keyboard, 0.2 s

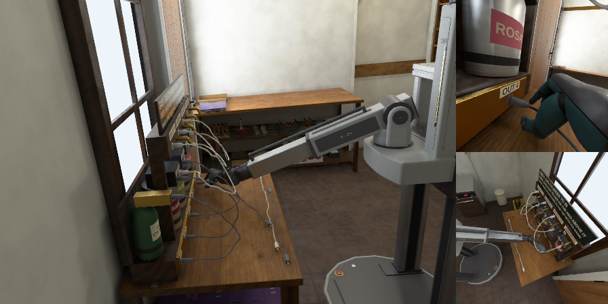R -181 759 1620, -62 73 29, -9 -43 90, 12, tips 16 25 122, 15 69 123, 6 36 87, -9 32 78, -18 32 70. Base. Camera 798, -3 34 94, 100 8 0

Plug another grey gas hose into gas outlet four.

> r1 s1 x4 thumb -1 4 0 index 0 -6 -1
